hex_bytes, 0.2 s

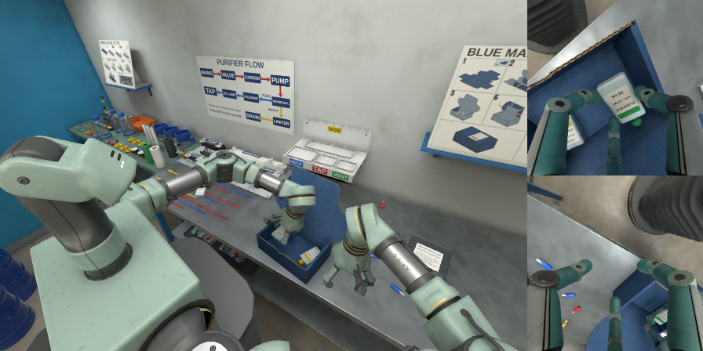R 175 644 369, -6 100 6, -82 -9 56, 74, tips 0 -46 147, 39 22 147, -39 22 147. L 25 712 590, -23 95 21, -68 -31 67, 51, tips 0 40 147, 25 -17 145, -25 -17 145. Base. Camera 784, -5 59 80, 100 8 0

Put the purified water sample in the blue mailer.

8018078018008008007A78008008008008008008008008008047C2913800800800BF3800800800800800800800800800800800800
